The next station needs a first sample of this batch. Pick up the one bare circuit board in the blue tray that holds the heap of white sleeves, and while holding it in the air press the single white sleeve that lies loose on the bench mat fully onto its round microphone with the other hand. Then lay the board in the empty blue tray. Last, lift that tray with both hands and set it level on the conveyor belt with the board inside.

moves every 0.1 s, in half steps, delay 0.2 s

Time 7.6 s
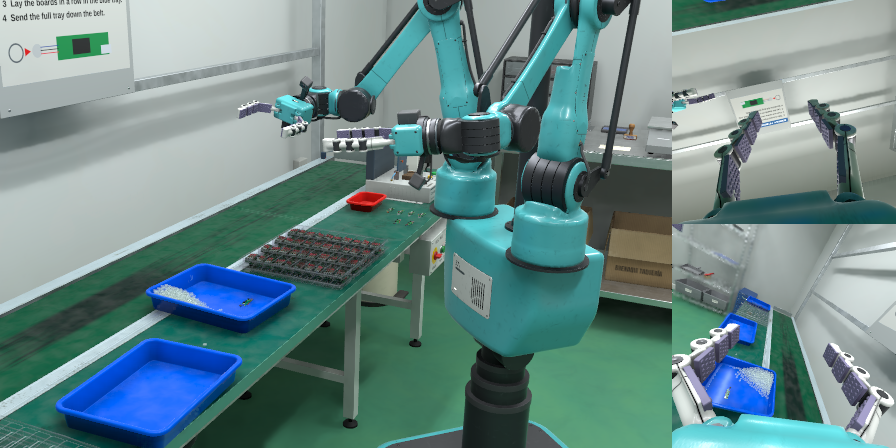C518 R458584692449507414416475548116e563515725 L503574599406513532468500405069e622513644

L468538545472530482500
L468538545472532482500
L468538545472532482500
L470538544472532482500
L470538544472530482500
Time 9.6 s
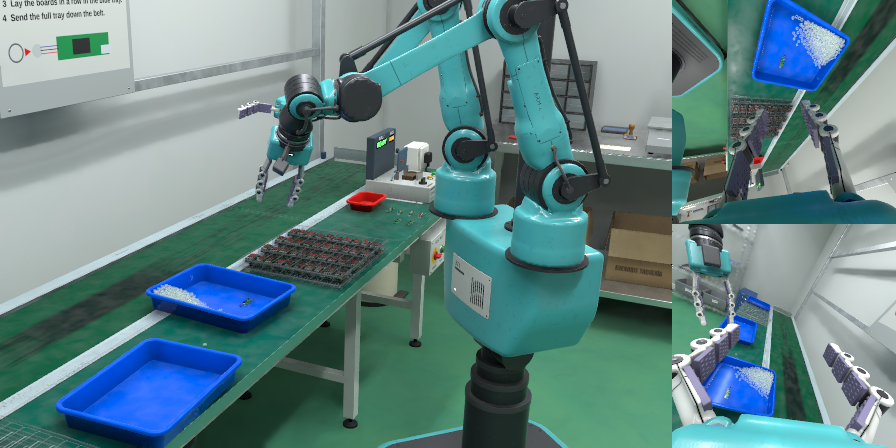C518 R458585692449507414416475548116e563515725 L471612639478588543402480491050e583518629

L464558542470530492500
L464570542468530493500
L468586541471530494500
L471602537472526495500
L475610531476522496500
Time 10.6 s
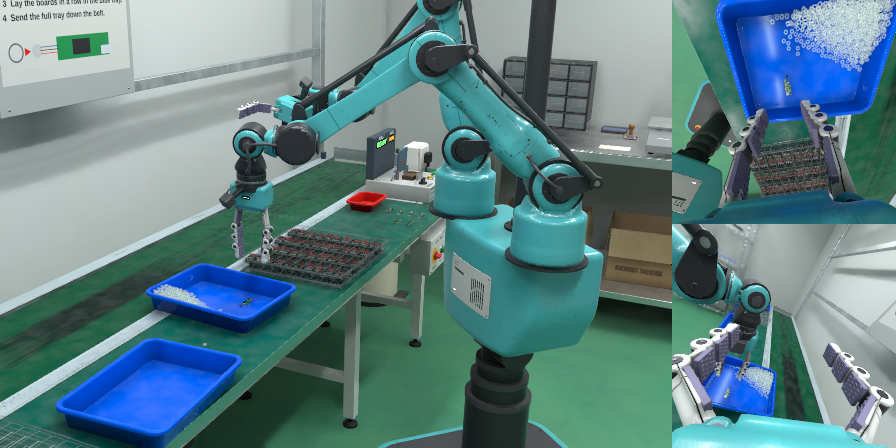C518 R458585692449507414416475548116e563515725 L456651656499600506407497537050e551540641

L494536507494506501500
L499516503
hold
hold
hold
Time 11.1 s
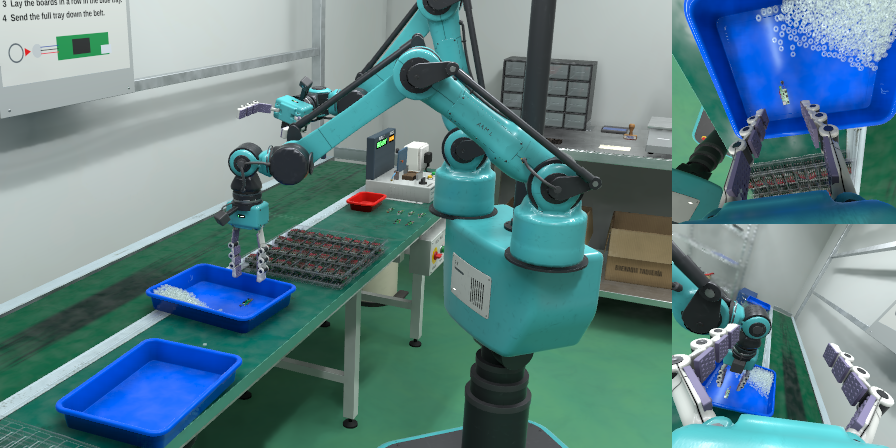C518 R458585692449507414416475548116e563515725 L454662658500600500409500542050e544548645

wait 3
L504494498
hold
L504494498
hold
hold
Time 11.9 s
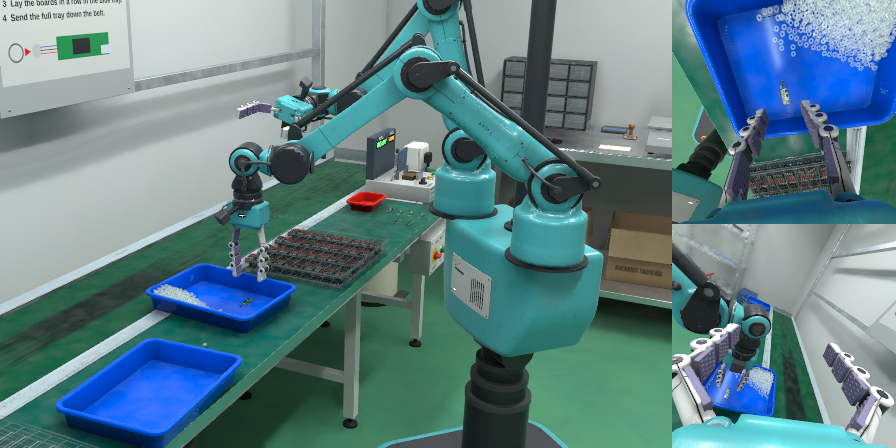C518 R458585692449507414416475548116e563515725 L454661658500600500409500542050e544548645

L499514498500500500472
L498532496
L497548497
L499552498
L502548499
L502538499
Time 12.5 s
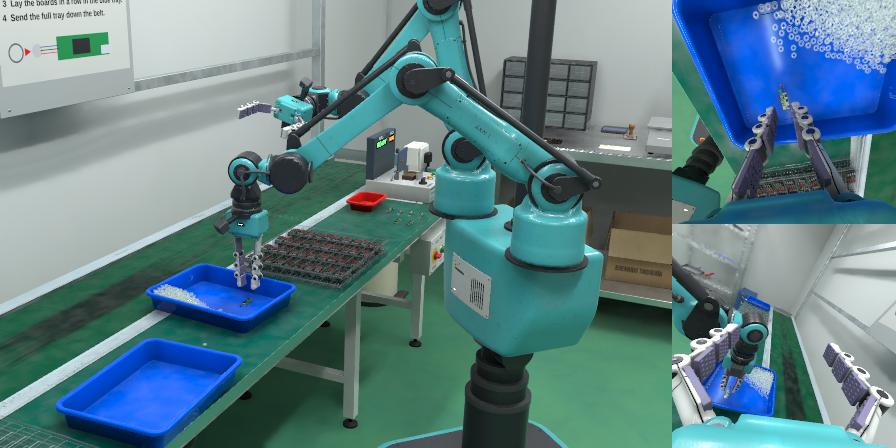C518 R458585692449507414416475548116e563515725 L454668658500600500409500542022e542551645

L502528499
L502520499
hold
hold
hold
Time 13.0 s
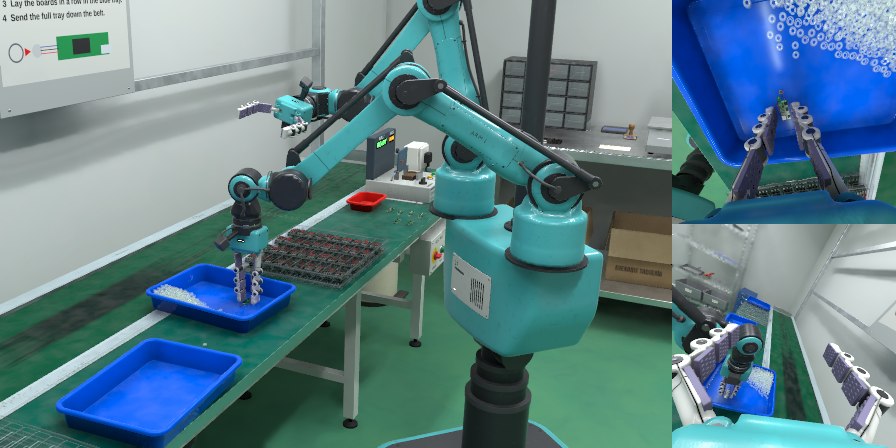C518 R458585692449507414416475548116e563515725 L453676658500600500409500542022e539556646

hold
L502498499500500500490
hold
L502500499
hold
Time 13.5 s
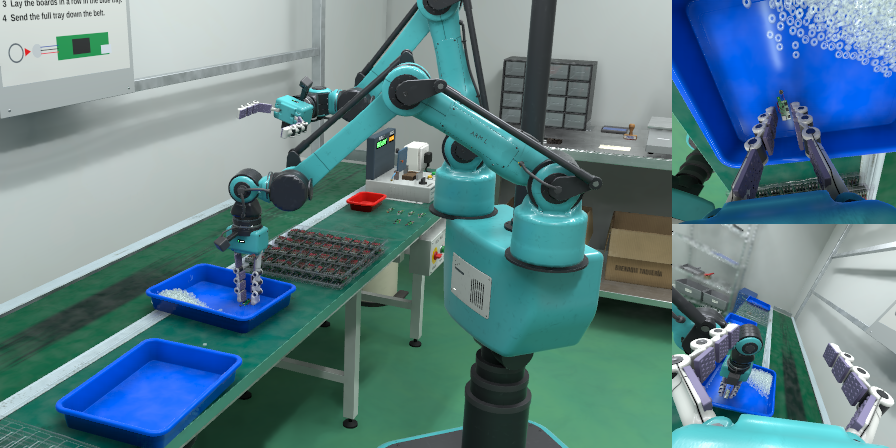C518 R458585692449507414416475548116e563515725 L453676658500600500409500542018e539556646

L502500499500500500493
L502500499500500500493
L502500499500500500493
hold
hold
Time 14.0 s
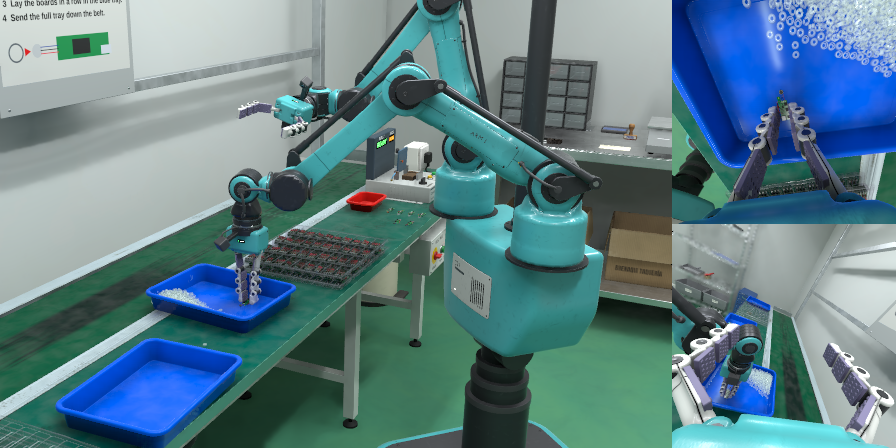C518 R458585692449507414416475548116e563515725 L453676658500600500409500542014e539556646

hold
hold
hold
hold
hold
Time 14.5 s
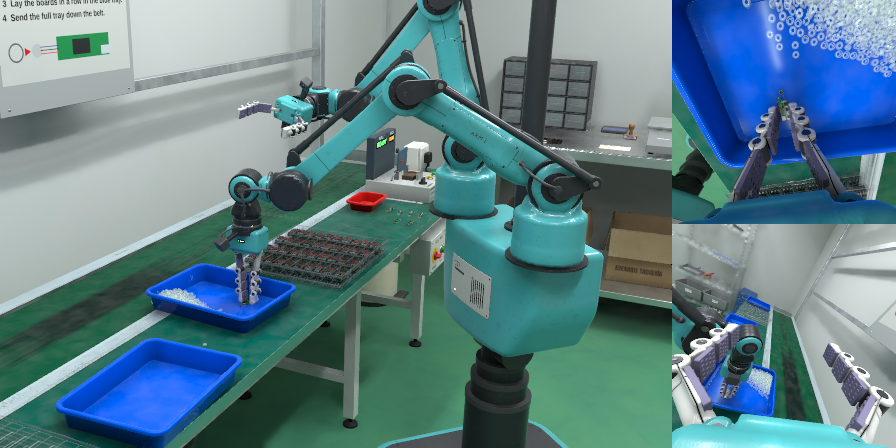C518 R458585692449507414416475548116e563515725 L453676658500600500409500542014e539556646

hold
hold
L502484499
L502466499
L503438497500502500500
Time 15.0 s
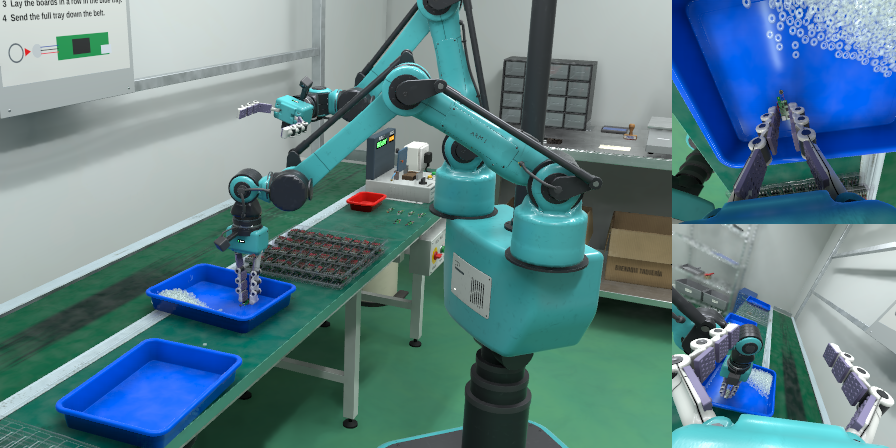C518 R458585692449507414416475548116e563515725 L453676658500600500409500542014e539556646

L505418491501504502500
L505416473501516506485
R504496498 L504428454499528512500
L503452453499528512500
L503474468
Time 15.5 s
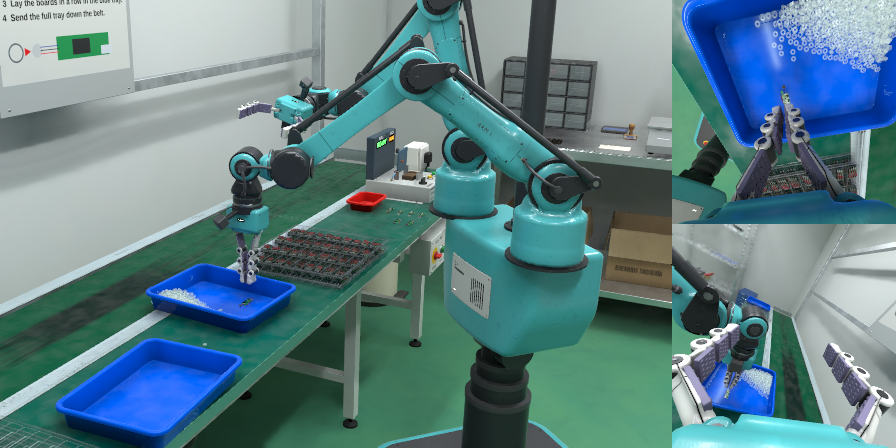C518 R458585692449507414416475548116e563515725 L454662655498600500412498547000e544548644

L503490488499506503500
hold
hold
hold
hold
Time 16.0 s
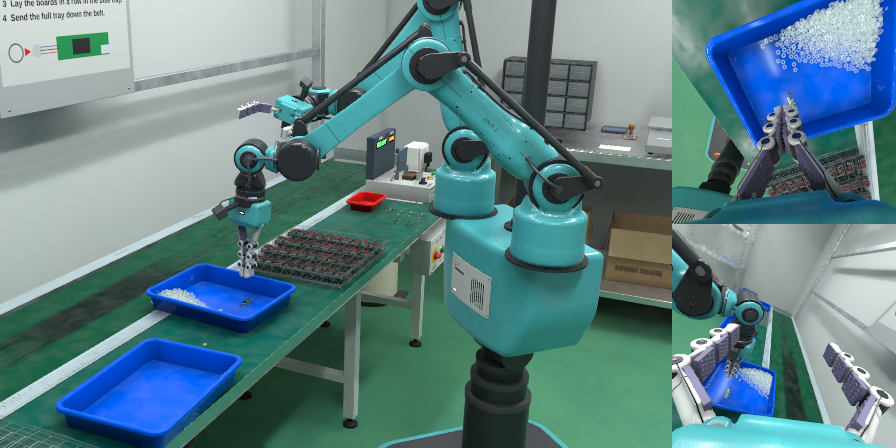C518 R458585692449507414416475548116e563515725 L454658650494600500417495556000e548543642

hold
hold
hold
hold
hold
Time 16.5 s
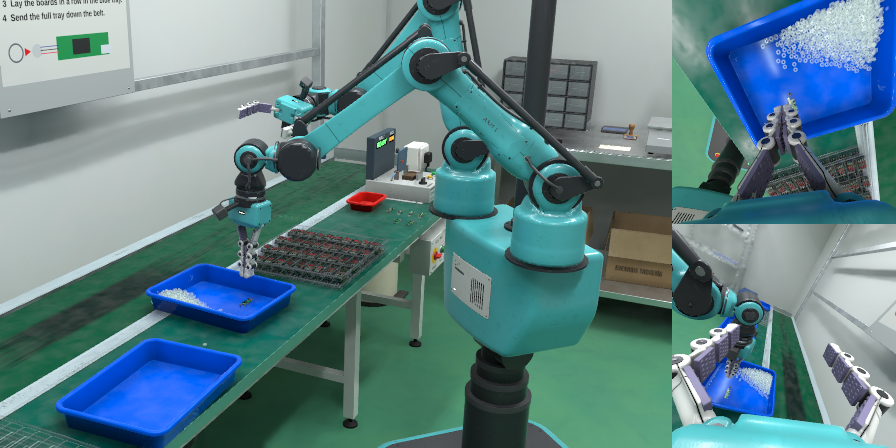C518 R458585692449507414416475548116e563515725 L454658650494600500417495556000e548543642

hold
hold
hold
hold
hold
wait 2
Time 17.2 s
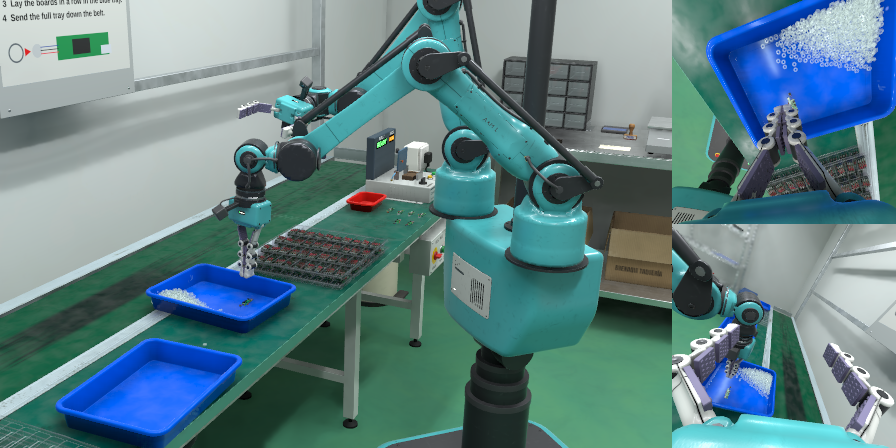C518 R458585692449507414416475548116e563515725 L454658650494600500417495556000e548543642

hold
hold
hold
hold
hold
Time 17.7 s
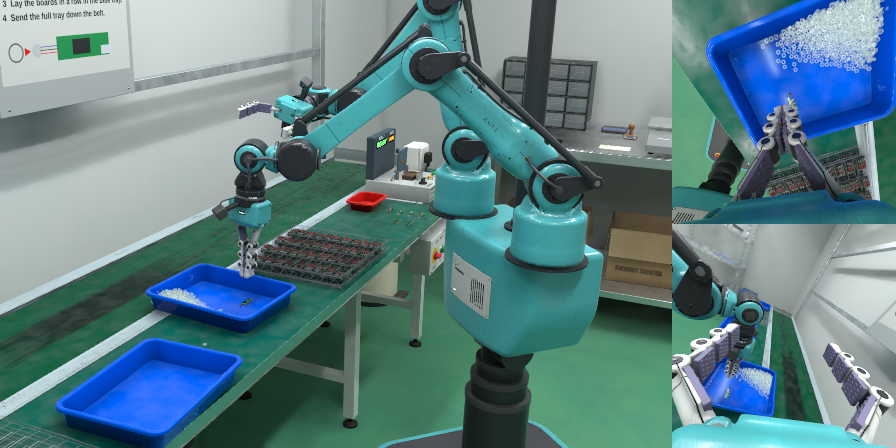C518 R458585692449507414416475548116e563515725 L454658650494600500417495556000e548543642

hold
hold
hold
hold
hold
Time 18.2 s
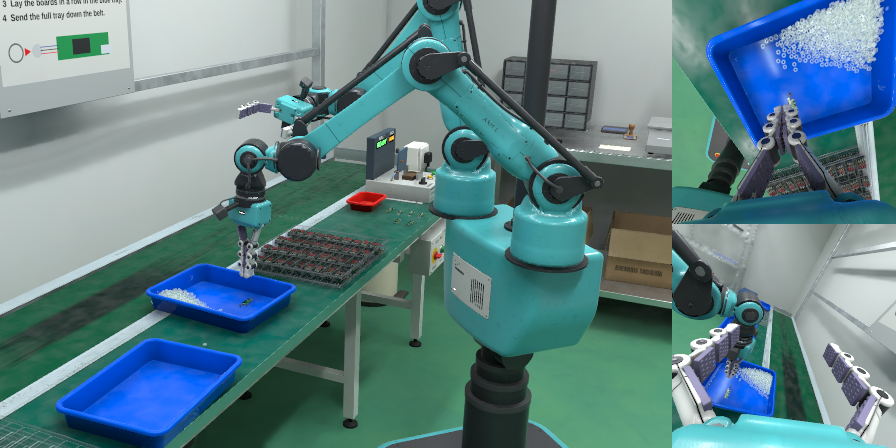C518 R458585692449507414416475548116e563515725 L454658650494600500417495556000e548543642

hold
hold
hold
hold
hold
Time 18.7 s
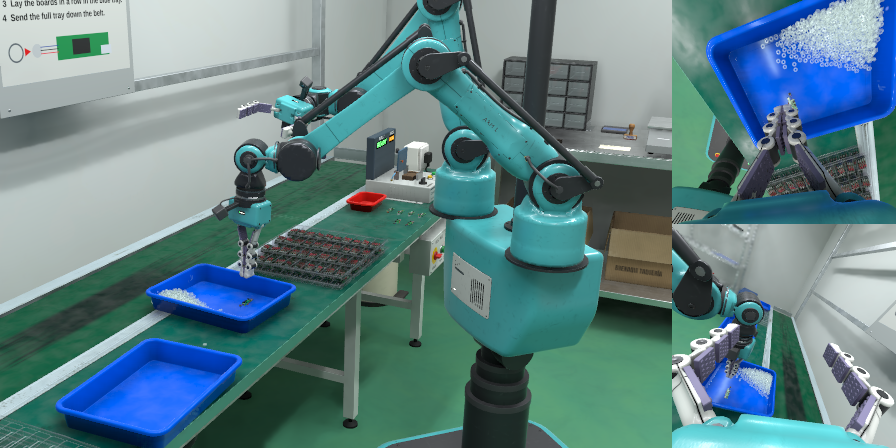C518 R458585692449507414416475548116e563515725 L454658650494600500417495556000e548543642

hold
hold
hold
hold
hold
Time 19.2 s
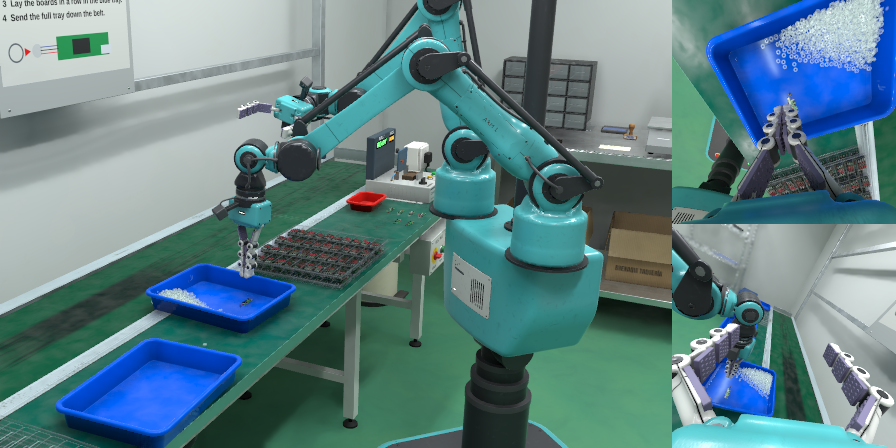C518 R458585692449507414416475548116e563515725 L454658650494600500417495556000e548543642

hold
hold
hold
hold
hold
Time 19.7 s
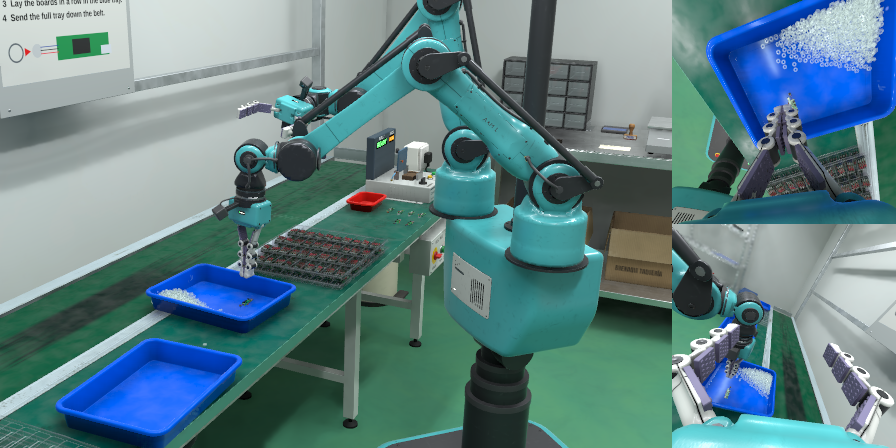C518 R458585692449507414416475548116e563515725 L454658650494600500417495556000e548543642

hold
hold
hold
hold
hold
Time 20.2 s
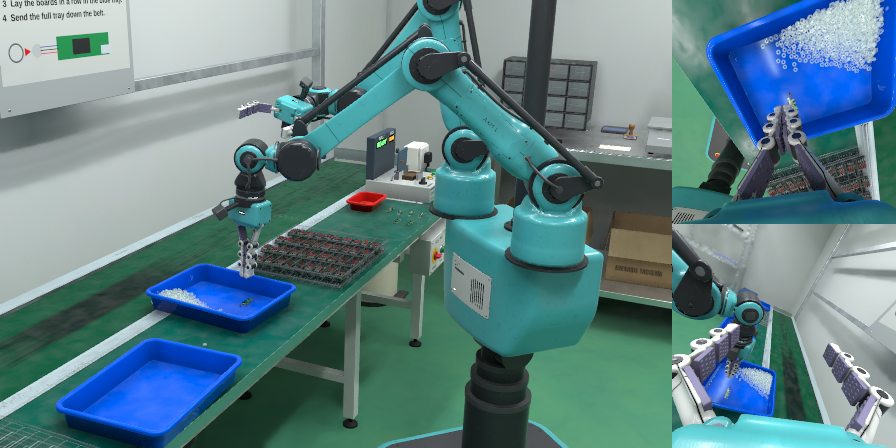C518 R458585692449507414416475548116e563515725 L454658650494600500417495556000e548543642

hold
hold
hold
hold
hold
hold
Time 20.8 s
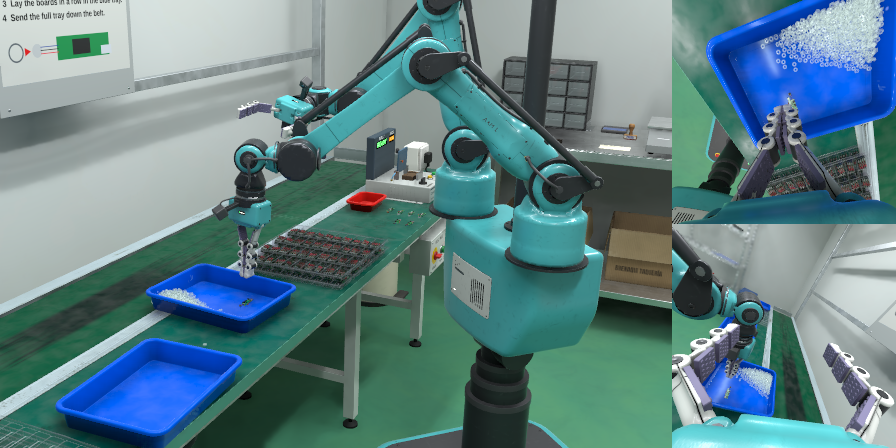C518 R458585692449507414416475548116e563515725 L454658650494600500417495556000e548543642

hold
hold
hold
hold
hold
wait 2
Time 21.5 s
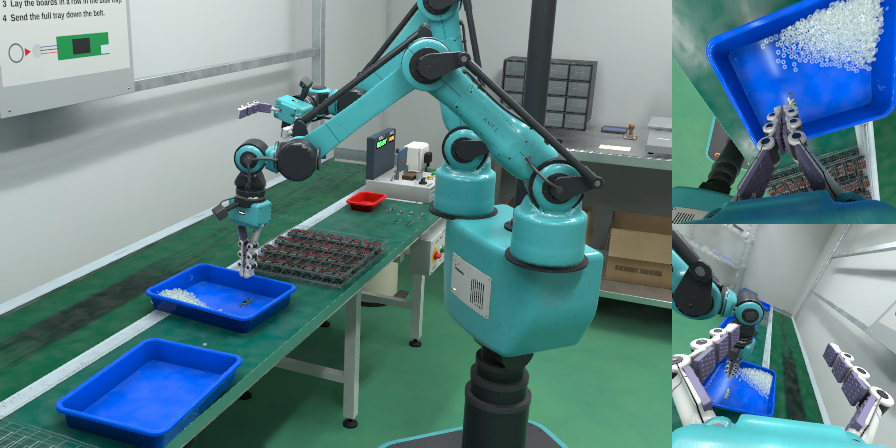C518 R458585692449507414416475548116e563515725 L454658650494600500417495556000e548543642

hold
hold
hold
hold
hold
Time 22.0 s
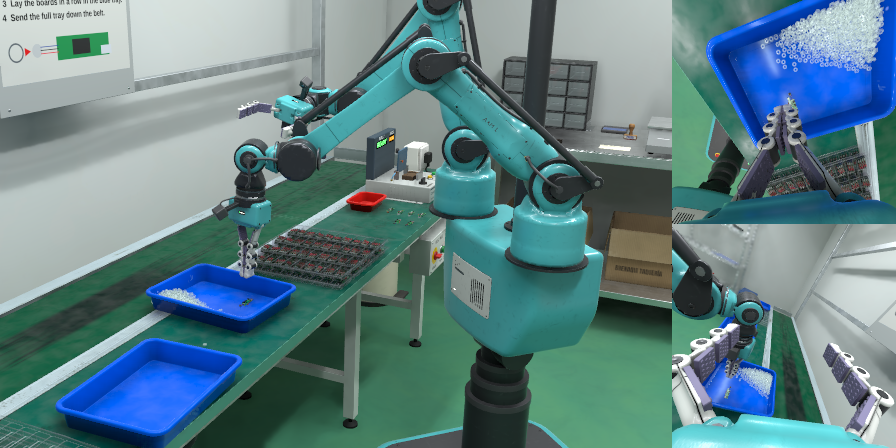C518 R458585692449507414416475548116e563515725 L454658650494600500417495556000e548543642

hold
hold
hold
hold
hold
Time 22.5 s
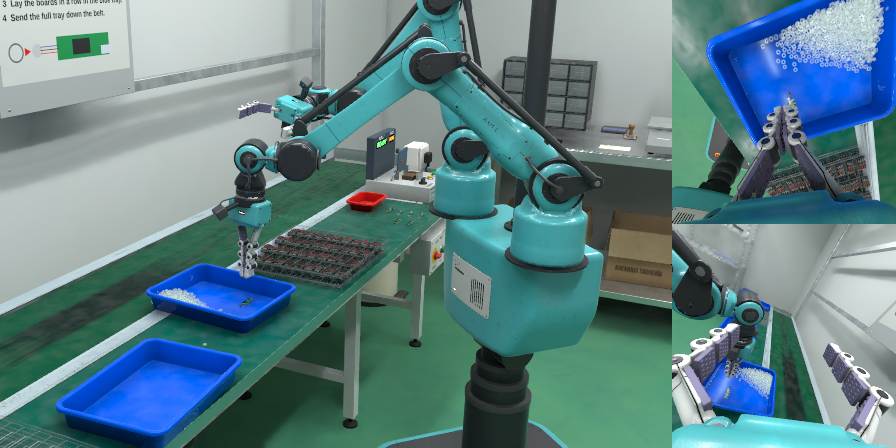C518 R458585692449507414416475548116e563515725 L454658650494600500417495556000e548543642

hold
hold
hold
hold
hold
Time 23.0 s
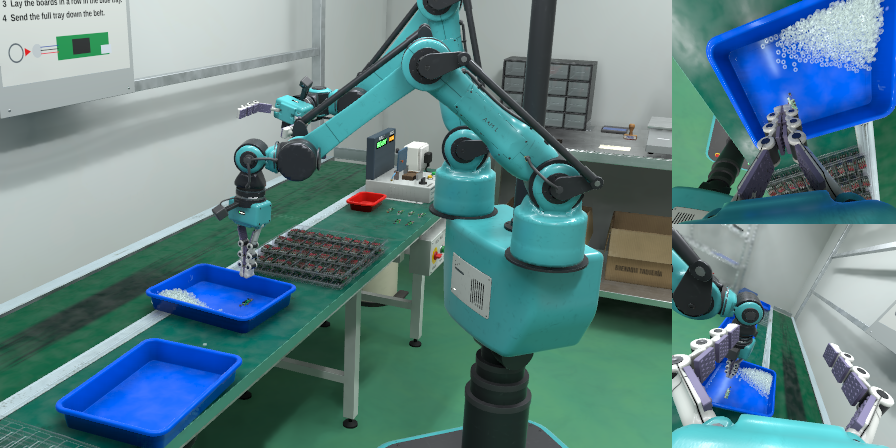C518 R458585692449507414416475548116e563515725 L454658650494600500417495556000e548543642

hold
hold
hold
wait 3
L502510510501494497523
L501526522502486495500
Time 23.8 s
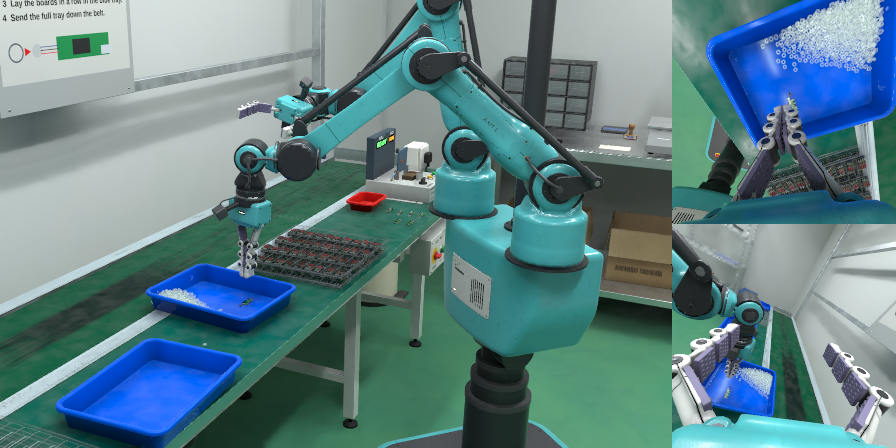C518 R458585692449507414416475548116e563515725 L454658650494600500417495556000e548543642

L499542531501480493500
L498550534501480493500
L498554529501482493500
L500552520500488496500
L500546511
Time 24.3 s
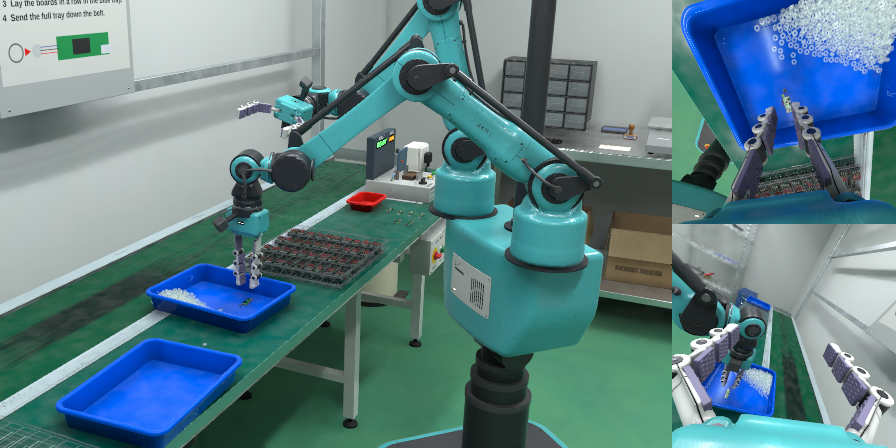C518 R458585692449507414416475548116e563515725 L453666656498600500411499546023e543549644

L502538504500498500500
L503528501
L504520498
hold
hold
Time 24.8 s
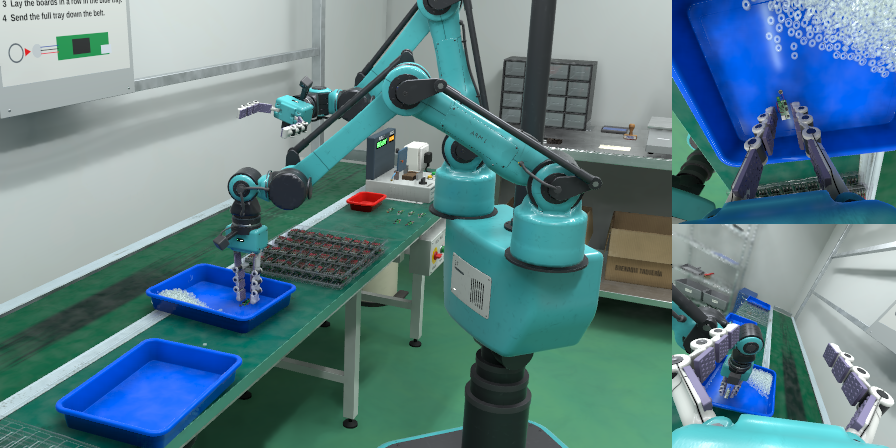C518 R458585692449507414416475548116e563515725 L453676658500600500409500542023e539556646

L502504499
hold
hold
hold
hold
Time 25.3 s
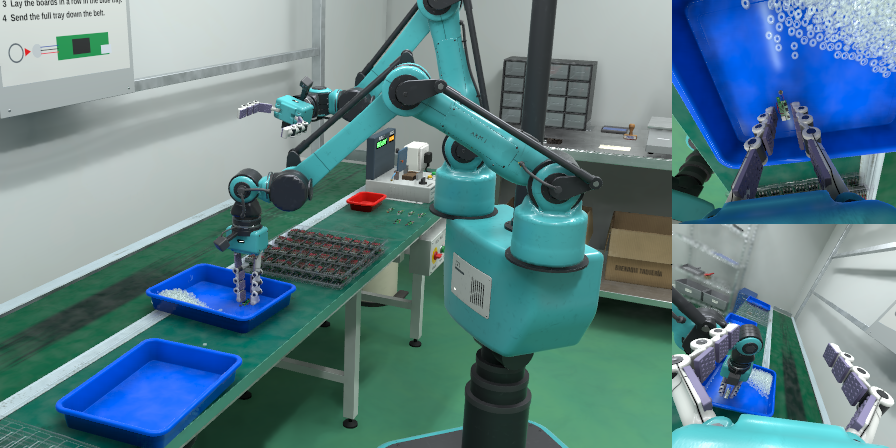C518 R458585692449507414416475548116e563515725 L453676658499600500409499542023e538557646

hold
hold
hold
L502504499500500500490
hold
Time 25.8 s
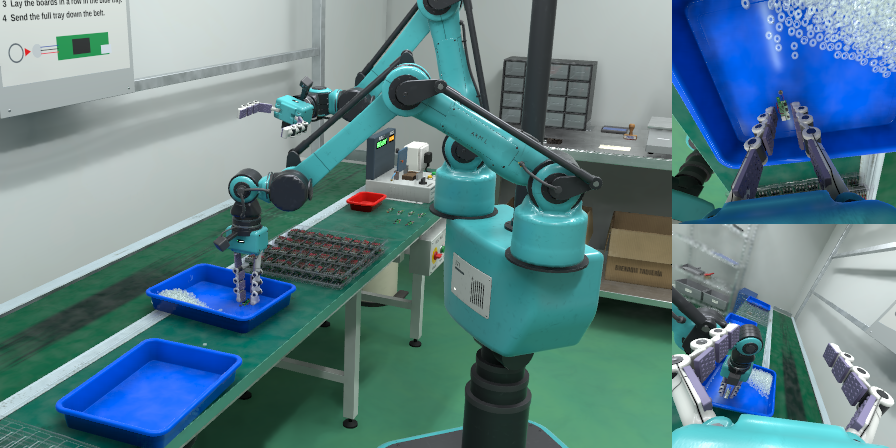C518 R458585692449507414416475548116e563515725 L453676658499600500409500542023e538557646

hold
hold
L504504498499500498493
L504504498499500498493
L504504498499500498493
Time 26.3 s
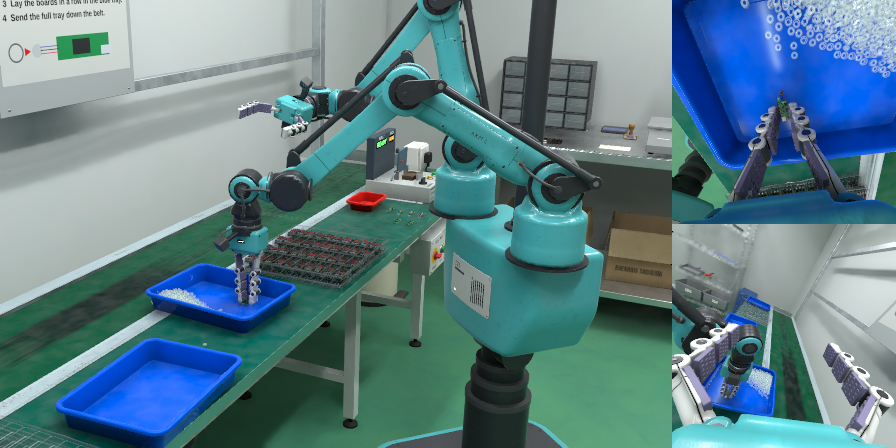C518 R458585692449507414416475548116e563515725 L453676658499600500409499542015e538557646

hold
hold
hold
hold
hold
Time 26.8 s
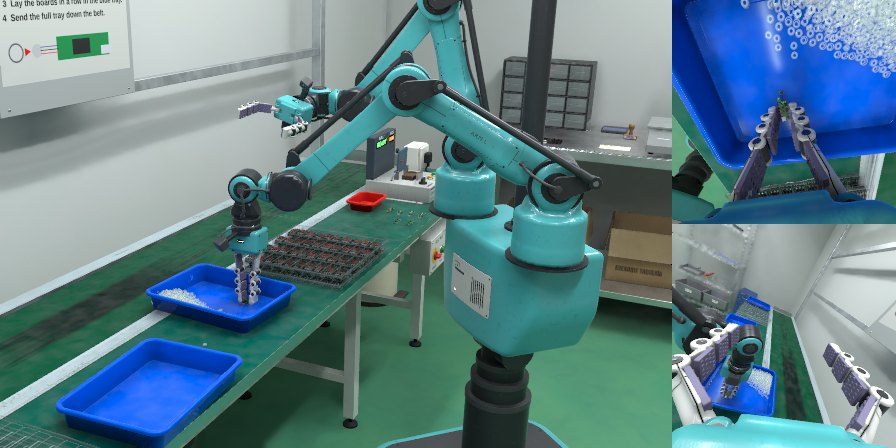C518 R458585692449507414416475548116e563515725 L453676658500600500409500542014e538557646

hold
hold
hold
hold
hold
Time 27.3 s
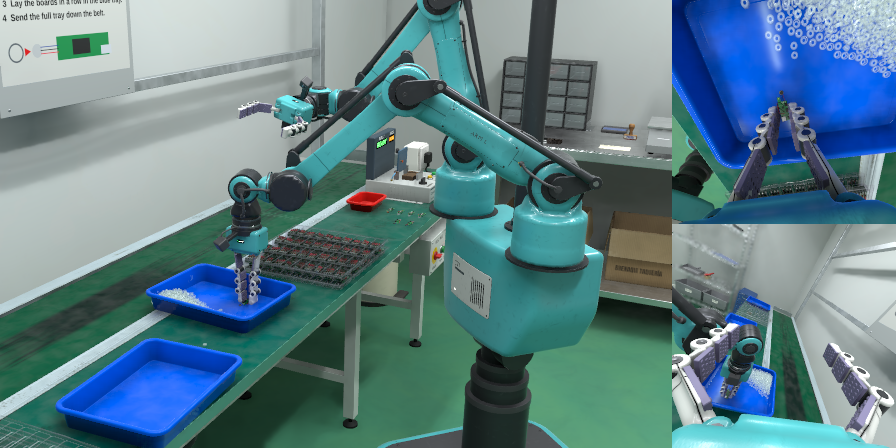C518 R458585692449507414416475548116e563515725 L453676658500600500409500542014e538557646

hold
hold
hold
hold
hold
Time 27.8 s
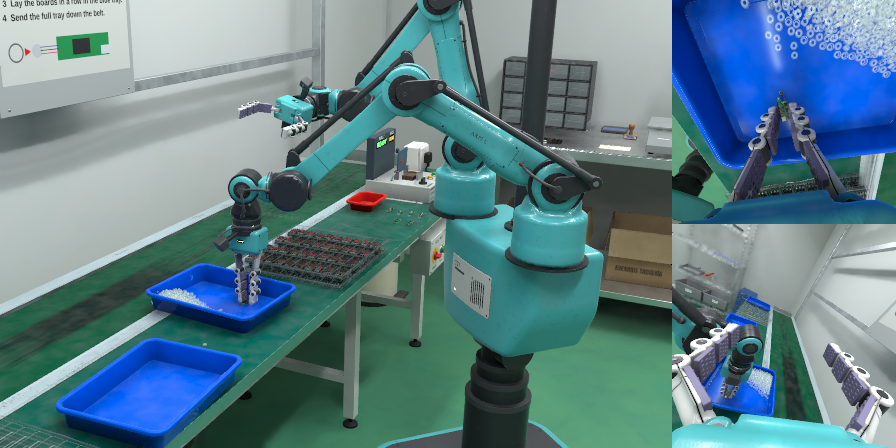C518 R458585692449507414416475548116e563515725 L453676658500600500409500542014e538557646

hold
hold
hold
hold
hold
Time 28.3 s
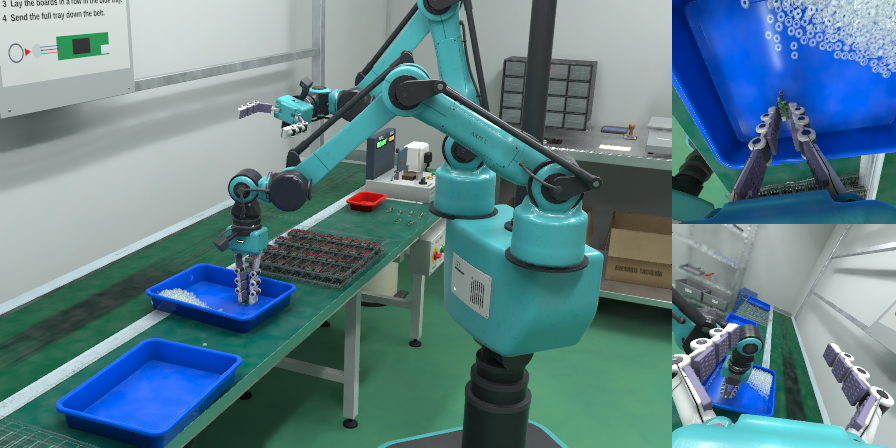C518 R458585692449507414416475548116e563515725 L453676658500600500409500542014e538557646

hold
hold
hold
hold
hold
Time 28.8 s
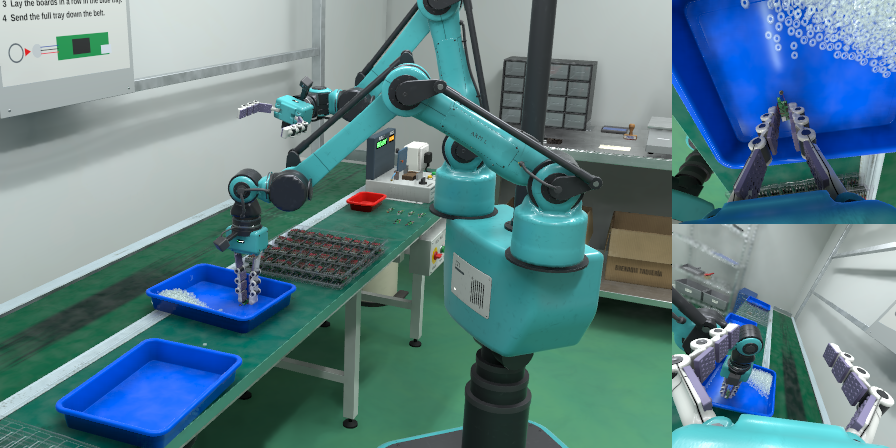C518 R458585692449507414416475548116e563515725 L453676658500600500409500542014e538557646

hold
hold
hold
hold
hold
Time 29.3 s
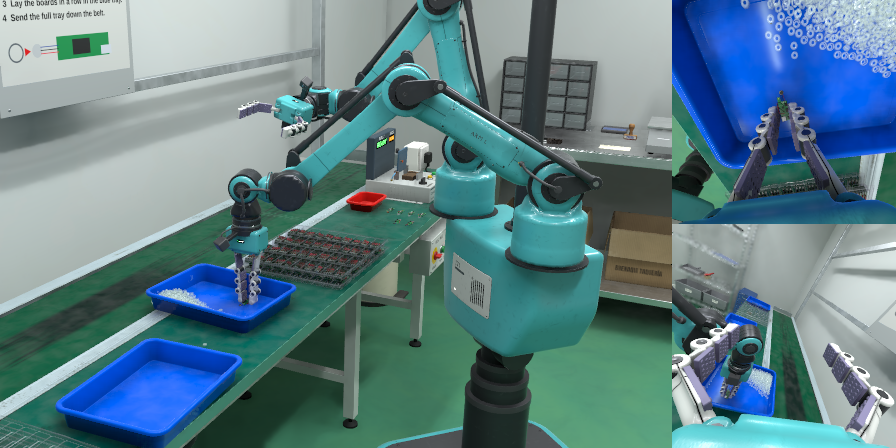C518 R458584692449507414416475548116e563515725 L453676658500600500409500542014e538557646

R502496499500500500460 L504488498
R502496499500500500460 L503470497
R504496498500500500460 L503440497500502500500
R504496498500500500460 L503418492501504502500
R504496498500500500460 L504416474501516506500
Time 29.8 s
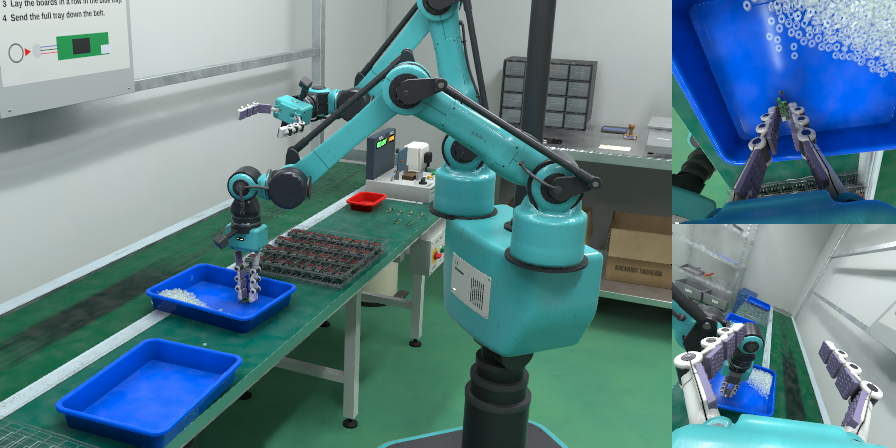C518 R458585692449507414416475548096e563515725 L453674658500600500409500542014e539556646

R504496498500500500460 L504428454499528512500
L503446439498536514500
R503500497 L505462434496538515500
R501514482504498494500 L505472434494538516500
R497532464507498486500 L505476434494540516500
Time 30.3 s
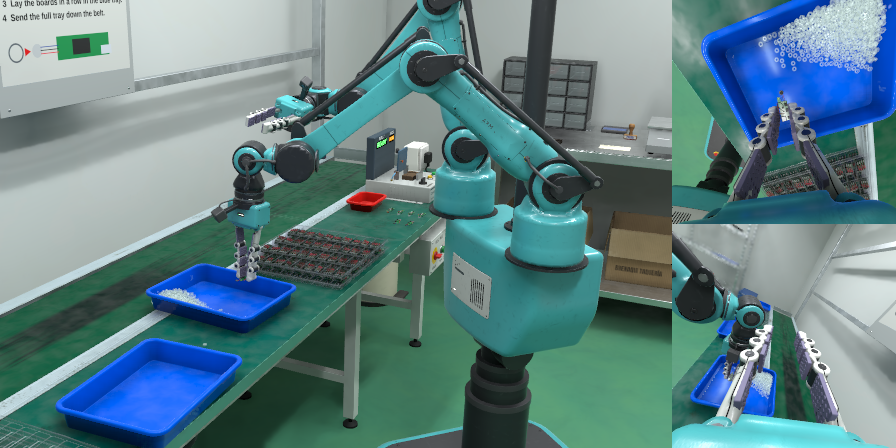C518 R458584692449507414416476548035e563515725 L454658650493600500418495557014e547544642

R493552442510496478500 L506476436491540515500
R490566425512496473500 L507478438491538513500
R488576415515494469500 L506482440489538514500
R488580411517496470500 L503486444487538515500
R487582409520498471500 L504488446486538513500
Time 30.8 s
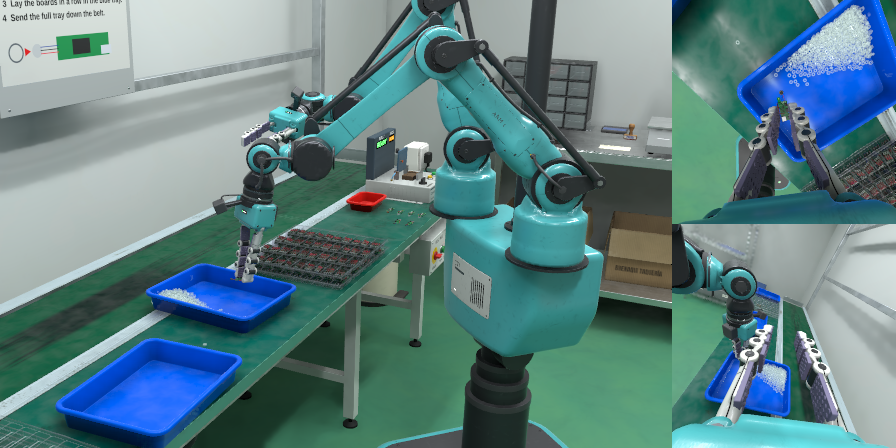C518 R456595681453519414412485545035e559516723 L454653635482598498440491580014e553537636

R487584409521498473500 L505490447485538511500
R489584408520500476500 L506492449483538512500
R487584409521502478500 L506494449482536513500
R487584407520502480500 L505496452482536513500
R487582409519502485500 L505496454481536511500
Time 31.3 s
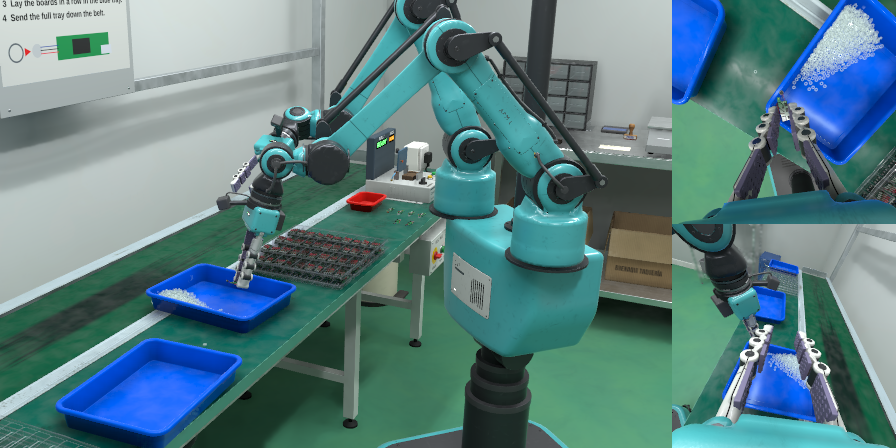C518 R453615661461540417409498542035e548519718 L455652623471595494468496595014e557533632

R487584409520502486500 L504500456480536509500
R487582409519504489500 L503502457478536510500
R487582409518504492500 L504502456478534510500
R486582410516504493500 L504500456477534508500
R485584413515504495500 L505500458475534509500
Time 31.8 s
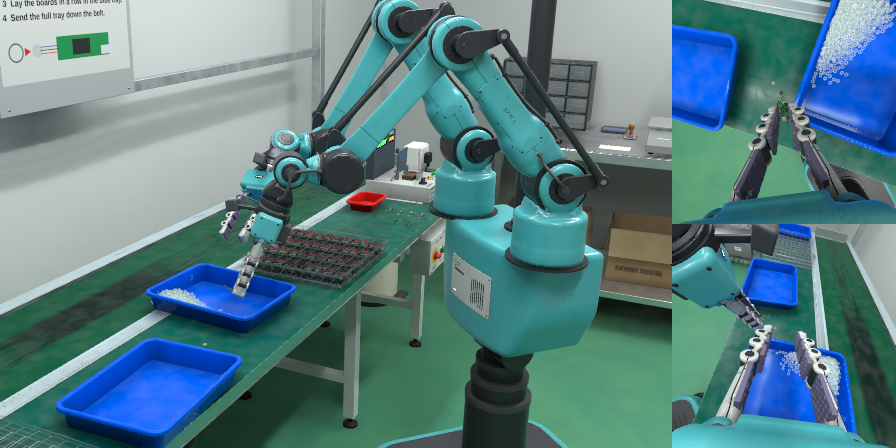C518 R449635640465556425410503544035e537526706 L455652613461591489496510599014e559532629

R484586415513504499500 L503502459475534507500
R480586421509504500500 L504502461475532507500
R479584428 L503502463476530506500
R477578440 L504500465478526505500
R480568452502500499500 L502500471480522505500
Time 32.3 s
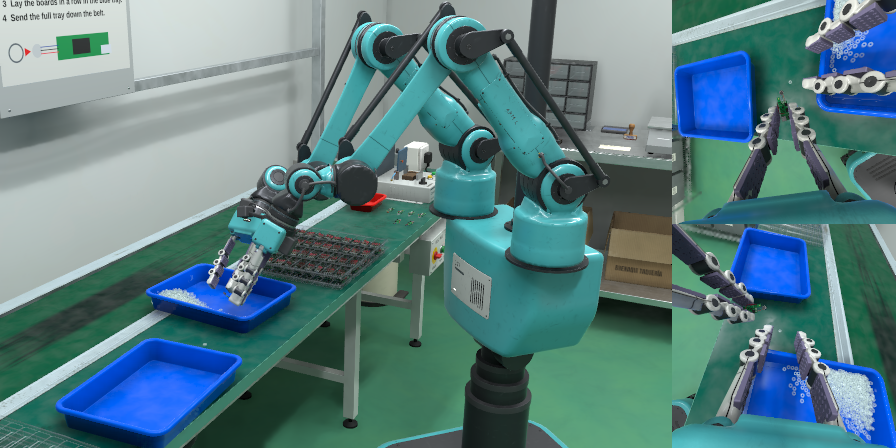C518 R445655620464563432412500547035e526539692 L456653603452586484521529593014e560532626

R482554464 L503498477484518503500
R488540473 L503498483486514502500
R493522485
hold
hold
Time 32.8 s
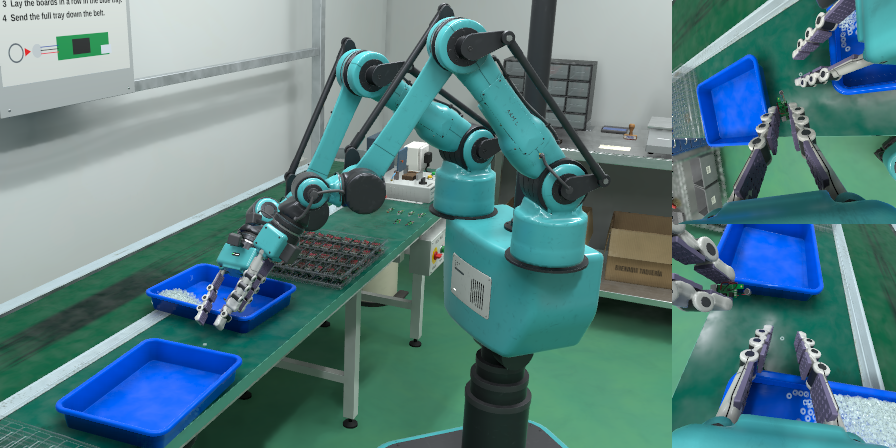C518 R440669610464564432412500547035e518553683 L456654597447582481534542584014e559532624

hold
hold
hold
R501494502 L501498502
hold
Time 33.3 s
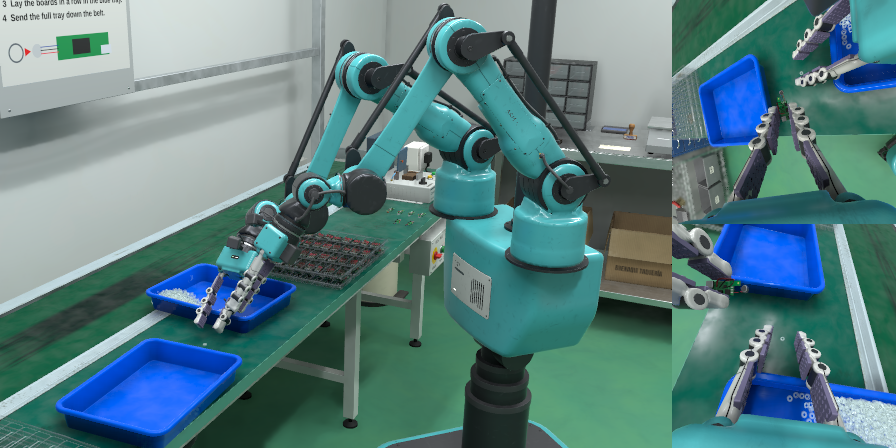C518 R440670610464564432412500547035e517554682 L456654597447582480534542584014e559532624

R503494501
hold
hold
hold
hold
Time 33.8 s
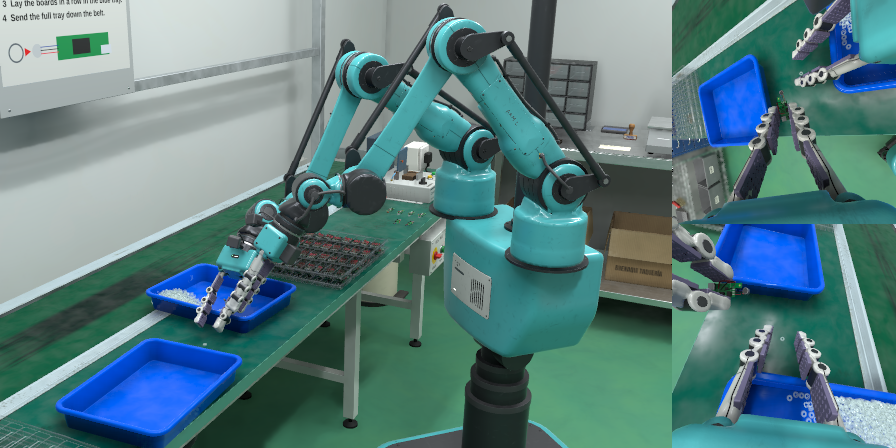C518 R440669610464564432412500547035e517554682 L456654597447582480534542584014e559532624

hold
hold
hold
hold
hold
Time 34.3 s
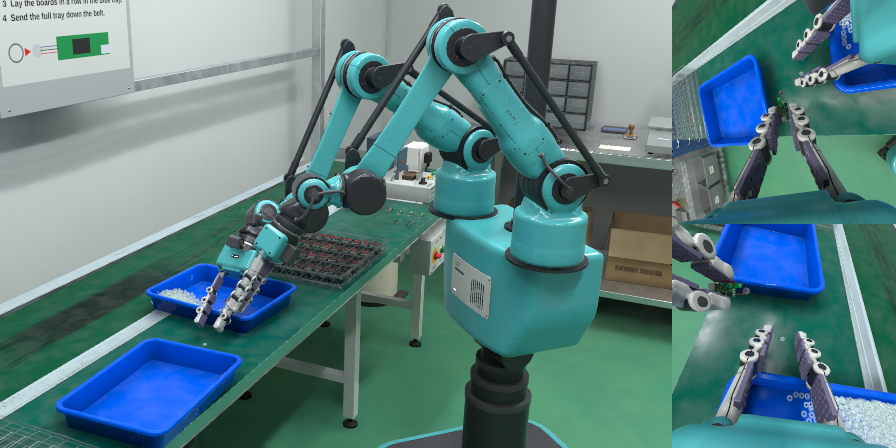C518 R440669610464564432412500547035e517554682 L456654597447582480534542584014e559532624

hold
hold
hold
hold
hold
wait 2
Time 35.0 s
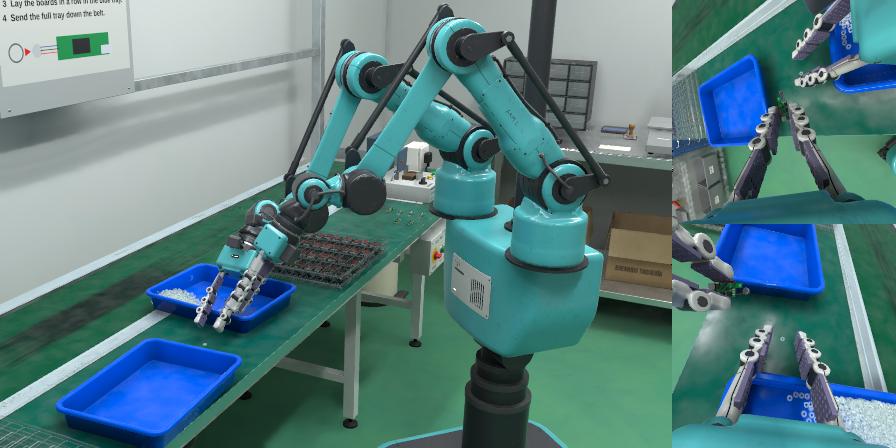C518 R440669610464564432412500547035e517554682 L456654597447582480534542584014e559532624

hold
hold
hold
hold
hold
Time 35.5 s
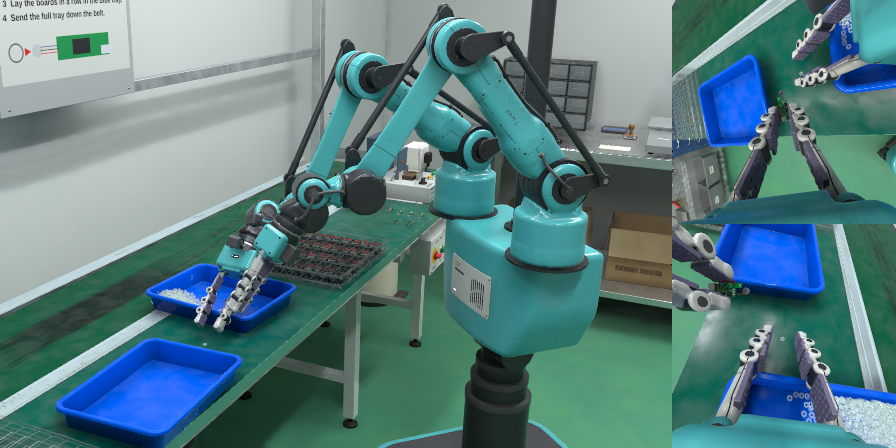C518 R440669610464564432412500547035e517554682 L456654597447582480534542584014e559532624

hold
hold
hold
hold
R496508491500500500481
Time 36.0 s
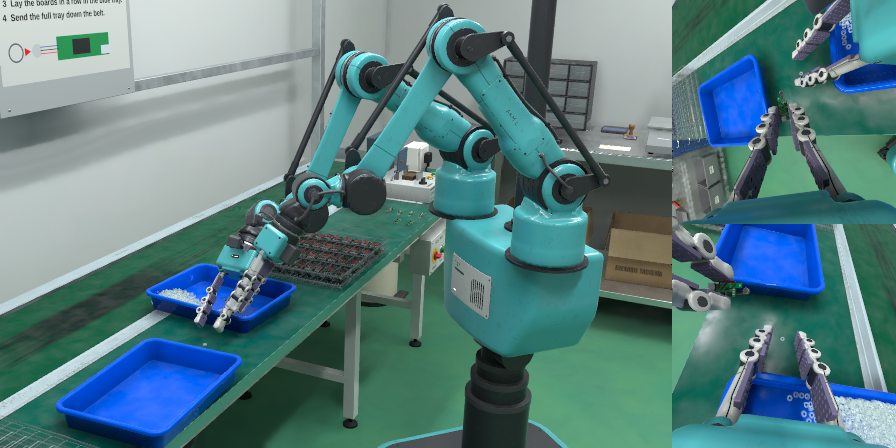C518 R440669610464564432412500547035e517554682 L456654597447582480534542584014e559532624

R490520483
R488528479
R493528484
R498522490
R501516497
